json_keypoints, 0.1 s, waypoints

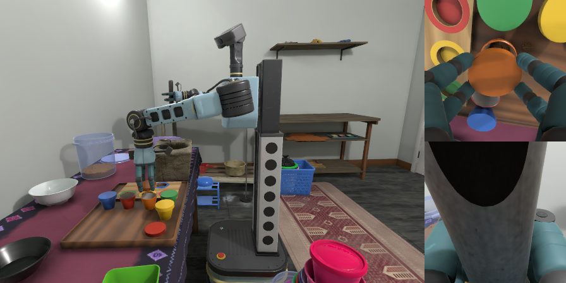R 523 -322 1077, 95 31 -5, 31 -95 0, 0, tips 19 12 115, 19 -17 84, -19 -20 80, -19 10 103. L 380 436 805, 2 -4 -100, -23 97 -5, 42, tips 19 29 131, 19 -29 131, -19 -31 131, -19 30 131. Base. Camera 118 1118 1106, 5 -97 -22, -100 -5 -2
{"right": {"points": [409.5, -359.0, 1082.7, 520.4, -312.5, 1076.9, 526.5, -331.5, 1076.9], "thumb": [18.6, 12.5, 114.5], "index": [18.6, -16.9, 83.8], "middle": [-18.6, -20.3, 80.3], "ring": [-18.6, 10.4, 102.9]}, "left": {"points": [378.5, 441.5, 924.5, 373.3, 466.4, 803.2, 387.5, 406.3, 806.0], "thumb": [19.0, 28.5, 130.8], "index": [18.6, -29.5, 131.4], "middle": [-18.6, -31.0, 131.2], "ring": [-18.6, 29.8, 131.3]}, "base": [0.0, 0.0, 0.000]}

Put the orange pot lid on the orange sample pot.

{"right": {"points": [410.3, -357.5, 1086.6, 520.9, -310.5, 1078.3, 527.1, -329.5, 1078.4], "thumb": [18.6, 25.5, 103.3], "index": [18.6, -21.0, 84.7], "middle": [-18.6, -22.3, 85.3], "ring": [-18.6, 17.4, 92.4]}, "left": {"points": [382.2, 433.1, 934.0, 376.8, 455.6, 813.9, 387.7, 409.7, 814.1], "thumb": [18.1, 21.0, 129.5], "index": [18.6, -16.2, 128.2], "middle": [-18.6, -17.0, 128.6], "ring": [-18.6, 15.6, 127.9]}, "base": [-0.2, 0.0, 0.000]}
